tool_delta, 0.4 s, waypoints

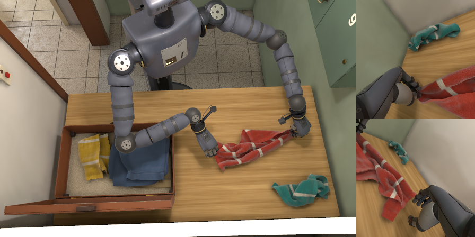R 131 1313 343, 8 99 -11, 58 -14 -80, 34, tips 15 22 124, 21 72 126, 4 71 126, -13 72 122, -27 73 109. L 551 1339 420, -5 100 6, -63 -8 78, 0, tips 14 -37 125, 22 -51 126, 4 -51 126, -13 -47 122, -28 -49 109. Base. Camera 1402, -2 94 35, 100 2 0

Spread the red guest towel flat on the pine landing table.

R477539491494498516501t500500500i500500500m500500500r500500500l500500500 L501500499501500501500t508453472i495527485m501515492r500500500l500500500 B500500501
